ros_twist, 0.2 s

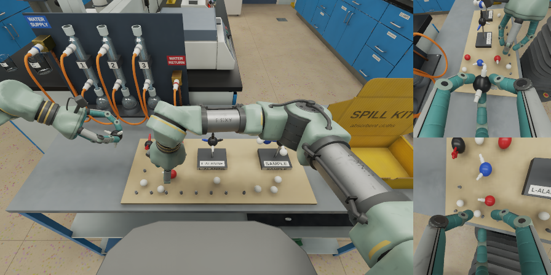R 428 125 879, 16 20 -97, -36 -90 -25, 38, tips 0 -27 146, 23 14 147, -23 14 147. L 499 281 949, 14 -74 -66, -87 -41 28, 29, tips 0 22 146, 19 -11 146, -19 -12 145. Base. Head 0 48. Camera 105 4 1383, 66 0 -75, 0 -100 0

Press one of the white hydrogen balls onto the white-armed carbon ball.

right_twist: {linear: {x: -0.006, y: 0.199, z: -0.098}, angular: {x: 0.13, y: 0.12, z: 0.05}}
right_gripper: {position: 0.038}
right_thumb: {thumb_x: 0.000, thumb_y: 0.000, thumb_z: 0.000}
right_index: {index_x: 0.000, index_y: 0.000, index_z: 0.000}
right_middle: {middle_x: 0.000, middle_y: 0.000, middle_z: 0.000}
left_twist: {linear: {x: 0.000, y: 0.000, z: 0.000}, angular: {x: 0.00, y: 0.00, z: 0.00}}
left_gripper: {position: 0.013}
left_thumb: {thumb_x: 0.000, thumb_y: 0.000, thumb_z: 0.000}
left_index: {index_x: 0.000, index_y: 0.000, index_z: 0.000}
left_middle: {middle_x: 0.000, middle_y: 0.000, middle_z: 0.000}
cmd_vel: {linear: {x: 0.000, y: 0.000}, angular: {z: 0.00}}
head: {pan: 0.00, tilt: 0.00}
